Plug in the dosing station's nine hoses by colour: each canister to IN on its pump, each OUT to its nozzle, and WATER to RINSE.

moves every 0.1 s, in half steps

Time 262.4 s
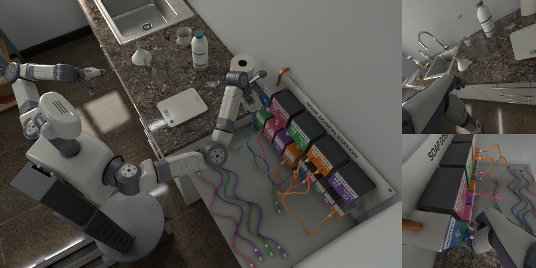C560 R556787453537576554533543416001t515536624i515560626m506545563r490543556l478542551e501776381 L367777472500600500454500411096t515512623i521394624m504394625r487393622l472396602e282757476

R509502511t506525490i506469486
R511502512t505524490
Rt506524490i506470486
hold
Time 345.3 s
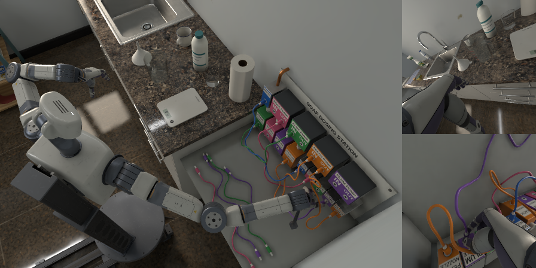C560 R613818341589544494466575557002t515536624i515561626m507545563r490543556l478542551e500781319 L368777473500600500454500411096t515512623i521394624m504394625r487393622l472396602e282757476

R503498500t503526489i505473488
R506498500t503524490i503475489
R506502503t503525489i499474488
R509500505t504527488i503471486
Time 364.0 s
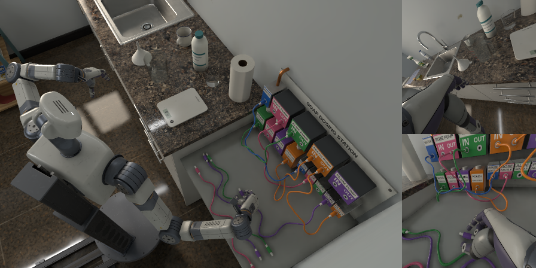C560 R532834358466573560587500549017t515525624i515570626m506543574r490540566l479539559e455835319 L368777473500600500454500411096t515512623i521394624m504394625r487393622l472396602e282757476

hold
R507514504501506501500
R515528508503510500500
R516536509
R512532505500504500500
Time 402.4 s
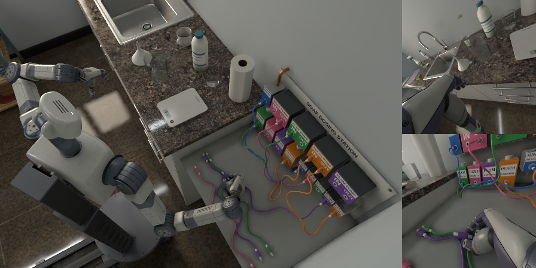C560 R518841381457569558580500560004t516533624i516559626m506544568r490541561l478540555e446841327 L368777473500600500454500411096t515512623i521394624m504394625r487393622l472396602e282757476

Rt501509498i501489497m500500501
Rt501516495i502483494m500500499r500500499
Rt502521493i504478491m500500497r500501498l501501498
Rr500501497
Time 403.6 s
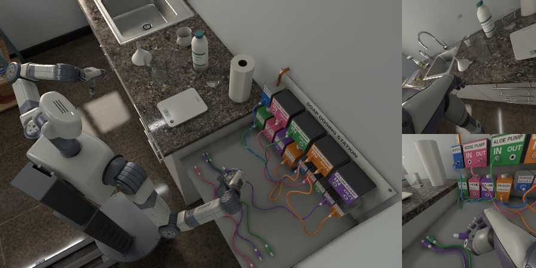C560 R520822382466574558583494556004t513533624i516559626m506545563r490543556l478542551e453838326 L368777473500600500454500411096t515512623i521394624m504394625r487393622l472396602e282757476

R574412489497540468500t502510497
R589424478500548473500t501512496i502487495
R596430468503550479500t501515495i503485494
R600434458508552483500t501517495i503483494
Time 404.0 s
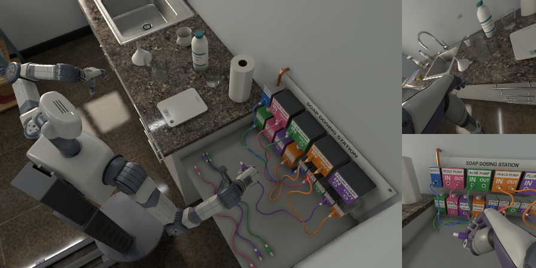C560 R539806377500578562593477528004t513533624i516558625m506545563r490543556l478542551e462835328 L368777473500600500454500411096t515512623i521394624m504394625r487393622l472396602e282757476

R598440448509554487500t501519493i503482493
R596444441509556490500t501521492i503481492
R593448432511556494500t502521492i504479491
R591450426512556495500
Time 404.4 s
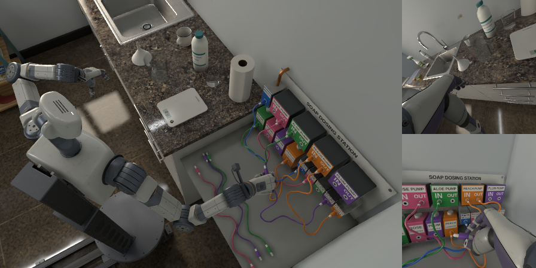C560 R559794365530573562595469491003t512533624i516558625m506545563r490543556l478542551e470831331 L368777473500600500454500411096t515512623i521394624m504394625r487393622l472396602e282757476

R588456420513558498500
R582462415513558501500
R576468412513558504500
R570474410512556508500
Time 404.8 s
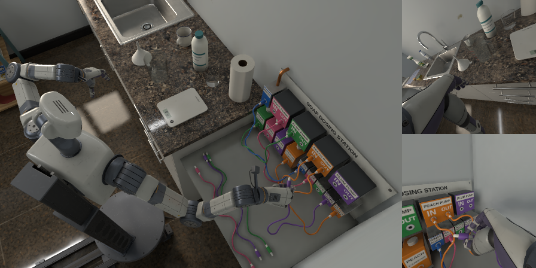C560 R576785348553567552583472452003t512533624i516558625m506545563r490543556l478542551e479825334 L368777473500600500454500411096t515512623i521394624m504394625r487393622l472396602e282757476

R563482409511556512500
R554488409509556516500
R549494418510552525500
R540500431508546534500t502521493
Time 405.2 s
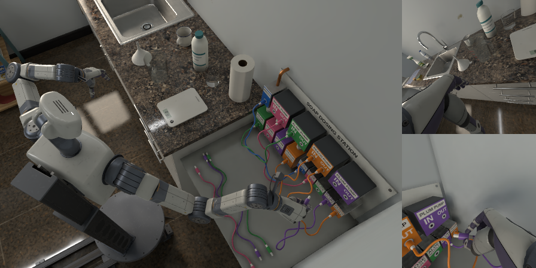C560 R588782329561570536562485423003t512533624i516558625m506545563r490543556l478542551e488815335 L368777473500600500454500411096t515512623i521394624m504394625r487393622l472396602e282757476

R547506459505534537500
R568514496502520531500
R591520527501510520500
R605524545499504510500
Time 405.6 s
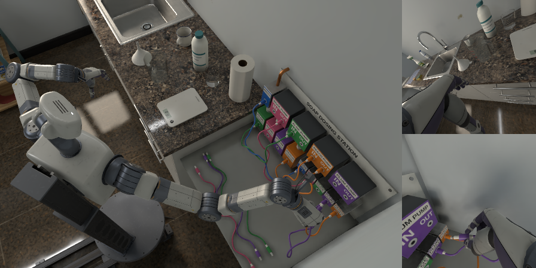C560 R601784326551581528549499413002t509534624i516557625m506545563r490543556l478542551e499798334 L368777473500600500454500411096t515512623i521394624m504394625r487393622l472396602e282757476

R601522550
R585514543
R556506531
R528500517
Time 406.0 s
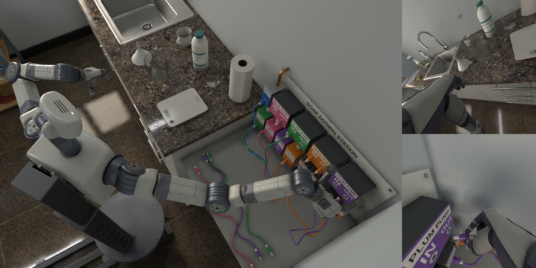C560 R618787333549583527549500413002t509534624i516557625m506545563r490543556l478542551e505782339 L368777473500600500454500411096t515512623i521394624m504394625r487393622l472396602e282757476

hold
R502500504501500499500t505515496i502485495
Rt504509498i501490497
hold
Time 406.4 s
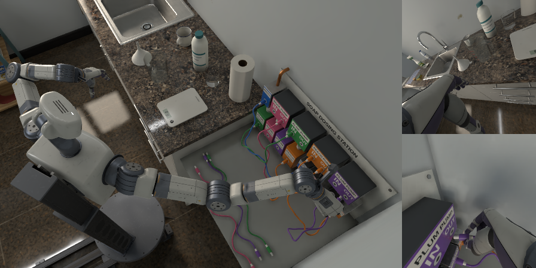C560 R619787334550582528549500413003t510533624i516558626m506545563r490543556l478542551e506781340 L368777473500600500454500411096t515512623i521394624m504394625r487393622l472396602e282757476

hold
Rt502511497
hold
hold
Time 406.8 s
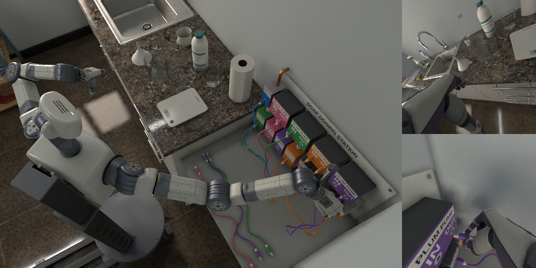C560 R619787334550582528549500413004t511532624i516558626m506545563r490543556l478542551e506782340 L368777473500600500454500411096t515512623i521394624m504394625r487393622l472396602e282757476

hold
hold
hold
R500498500501510499500
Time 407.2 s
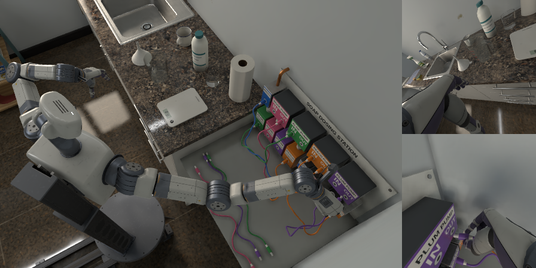C560 R619787334550582528548500412004t511533624i516558626m506545563r490543556l478542551e506782340 L368777473500600500454500411096t515512623i521394624m504394625r487393622l472396602e282757476

R500498497501520499500
R500498497500524497500
R499498499500522497500
R500498500501514499500t500511497
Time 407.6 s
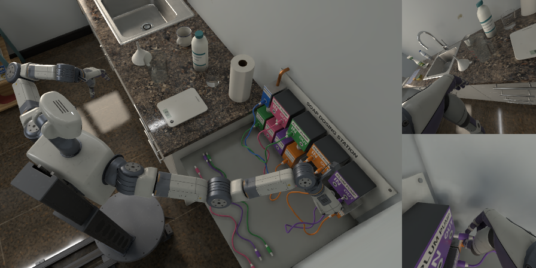C560 R619787333555581520534500406004t511533624i516558626m506545563r490543556l478542551e506781342 L368777473500600500454500411096t515512623i521394624m504394625r487393622l472396602e282757476

hold
R501500499500502500500
hold
R500500500
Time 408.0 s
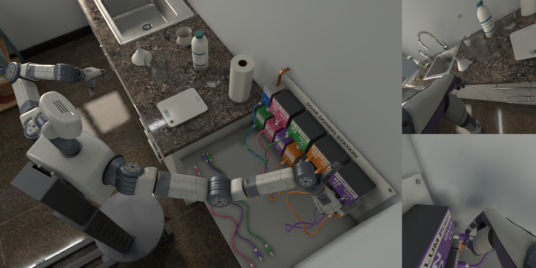C560 R619787333556581519533500405004t510533624i516558626m506545563r490543556l478542551e506780343 L368777473500600500454500411096t515512623i521394624m504394625r487393622l472396602e282757476

hold
hold
R501500501500506500500
R503500503500510500500
R506500505
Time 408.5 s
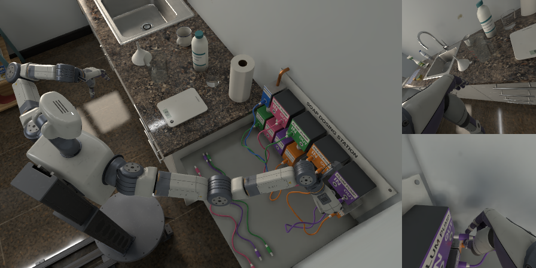C560 R619787333556581518529500404004t510533624i516558626m506545563r490543556l478542551e507779344 L368777473500600500454500411096t515512623i521394624m504394625r487393622l472396602e282757476

R507500507
R509500505
R509498505
hold
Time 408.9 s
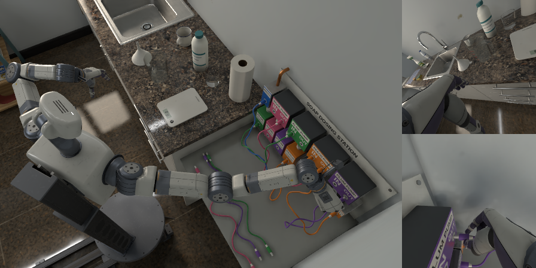C560 R621787334556581517528500404003t510533624i516558626m506545563r490543556l478542551e507775346 L368777473500600500454500411096t515512623i521394624m504394625r487393622l472396602e282757476

hold
hold
hold
hold
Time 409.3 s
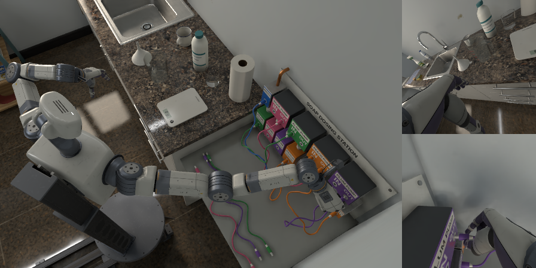C560 R621787335557581517528500404003t510533624i516558626m506545563r490543556l478542551e507775346 L368777473500600500454500411096t515512623i521394624m504394625r487393622l472396602e282757476

R501502501500490500500
R501502501500480500500
R503500500500476500500t502511497i502488496
R504500498500476500500t502510497i502489496
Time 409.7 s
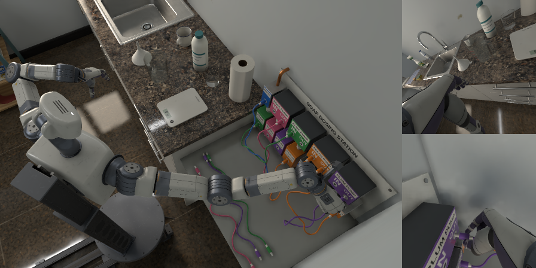C560 R621787335554581524540500408004t510533624i516558626m506545563r490543556l478542551e507777344 L368777473500600500454500411096t515512623i521394624m504394625r487393622l472396602e282757476

R504500501500478500500t501513496i502487495
R503500503500484500500t502515495i503485494
R503500503501492499500t501516495i503483494
Rt502518494i504481493
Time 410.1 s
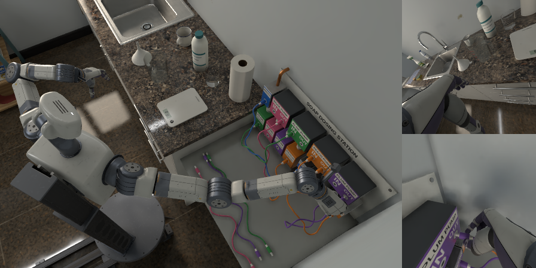C560 R622786335552580529549500413003t511534624i516558626m506545563r490543556l478542551e506778341 L368777473500600500454500411096t515512623i521394624m504394625r487393622l472396602e282757476

R500502503500498500500t502519493i504479491
Rt502520493
Rt506511496i498491496
Ri497499500
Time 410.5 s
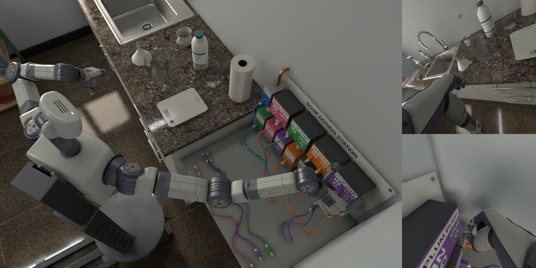C560 R622787335551581529549500413000t511550619i520542620m506545563r490543556l478542551e506779341 L368777473500600500454500411096t515512623i521394624m504394625r487393622l472396602e282757476

Rt504490506i495511506m500499512r500497510l501497509
Rt505491506i497509505
Rt506493505
Rt507494503m500500503
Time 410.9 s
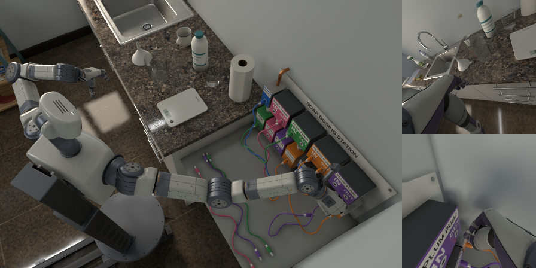C560 R622787335551581529549500413000t508547622i518545623m506544574r490540565l479539559e506779341 L368777473500600500454500411096t515512623i521394624m504394625r487393622l472396602e282757476

Rt507498501i499502501m500500498r500500499l500500499
Rt507497501i500503501m500500497r500500497l500500498
Rm500500497l500500497
Ri501504502m500500497r500500497
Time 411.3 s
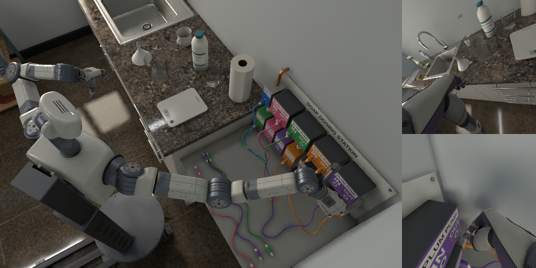C560 R622787335551581529549500413000t508547621i518545623m506544572r490540563l479539558e506779341 L368777473500600500454500411096t515512623i521394624m504394625r487393622l472396602e282757476

Rt506497501m500500497r500501498l500501498
Rr500501498
Rt505496501l500501499
Rt504497502i500504502
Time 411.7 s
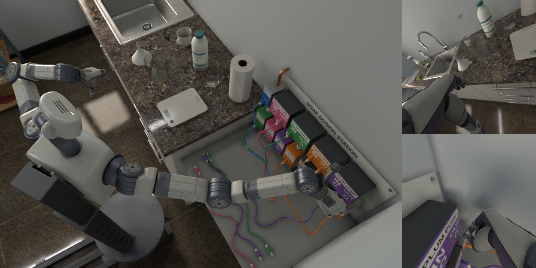C560 R622787335551581529549500413000t509547620i519545624m506544569r490541561l478540555e506779341 L368777473500600500454500411096t515512623i521394624m504394625r487393622l472396602e282757476

Ri501503501
Rt504497501
Rt504496501i501505501
Rm500500501r500500501l501500501
Rt503498501i501505502l501500500
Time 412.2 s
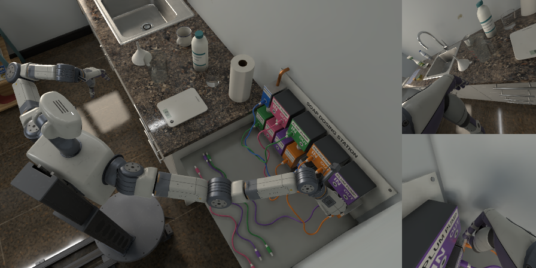C560 R622787335551581529549500413000t509546620i520543623m506544569r490541561l479540555e506779341 L368777473500600500454500411096t515512623i521394624m504394625r487393622l472396602e282757476

Rm501500500r499500500
R491496495t503497501i501506502m500500499
R469488483t502489503i500512504m500500501r500500501l500499501
R443482473t502480503i499521504m500500504r500499503l500500502
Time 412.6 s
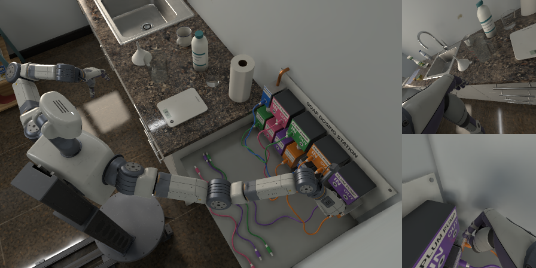C560 R619786334552581529549500413000t509545621i520546624m506544569r490541562l479540556e506781339 L368777473500600500454500411096t515512623i521394624m504394625r487393622l472396602e282757476

R419482468t502478502i499525503m500500505r500499505l500500502
R402486469501498499500t501485500i498517500r500499503l500500502
R392496476500492492500t501493500r500500502
R393508488498486482500t502498501i498503499l500500501
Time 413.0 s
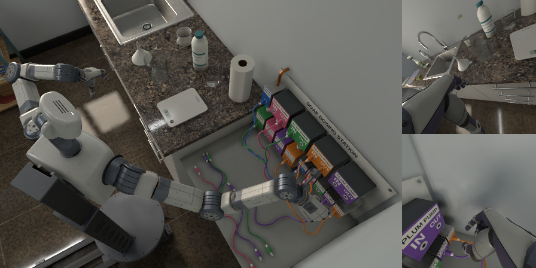C560 R601783329553579531551499414017t511524623i519569627m506544574r490540566l478540558e498799334 L368777473500600500454500411096t515512623i521394624m504394625r487393622l472396602e282757476

R404524500496474472500t502500501l500500501
R416534510494464465500t502501501i498500500
R419542513491456465500i498499499
R413546513488452471500l501499501
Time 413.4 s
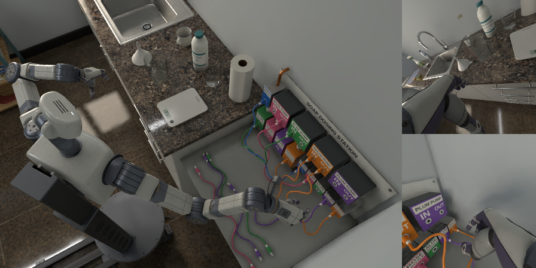C560 R585787330561569539565485425018t513524624i517570626m506544574r490540566l478540559e482822336 L368777473500600500454500411096t515512623i521394624m504394625r487393622l472396602e282757476

R409552515485448481500t501501500
R410554519485446489500e410552457
R414560525486444498500i499500500
R418562532486444504500
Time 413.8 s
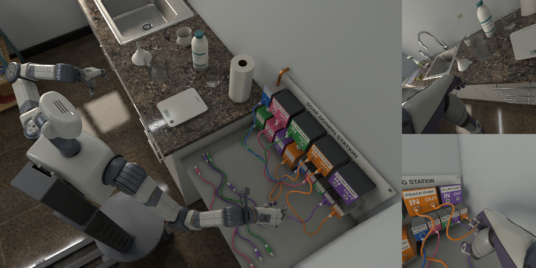C560 R564799335550567554586469459016t514525624i516569626m506544574r490540566l479539560e463834329 L368777473500600500454500411096t515512623i521394624m504394625r487393622l472396602e282757476

R421566540488442508500
R425566545489442512500
R428564548491442516500
R428562551491442519500
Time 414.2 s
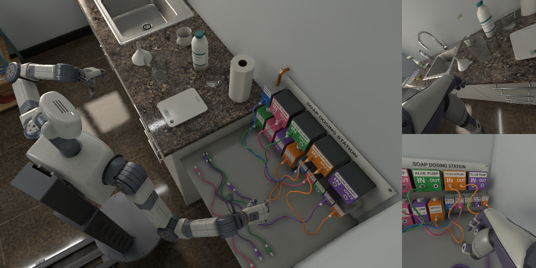C560 R548812344522575563596473498016t514525624i515569626m506544574r490540566l479539560e452837321 L368777473500600500454500411096t515512623i521394624m504394625r487393622l472396602e282757476

R431556553493444520500
R432552555494444522500
R434544553497444524500
R434538553499444526500
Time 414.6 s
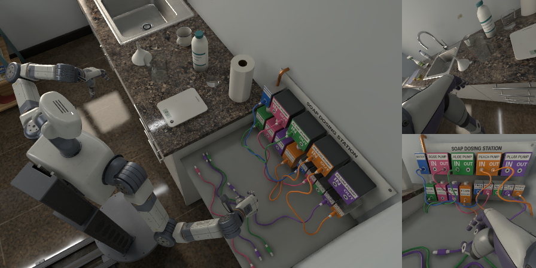C560 R533822355487578561592487536016t514525624i515569626m506544574r490540566l479539560e450835316 L368777473500600500454500411096t515512623i521394624m504394625r487393622l472396602e282757476

R439530553500446524500
R449530548501452523500
R471544538502466515500
R493552526502484510500
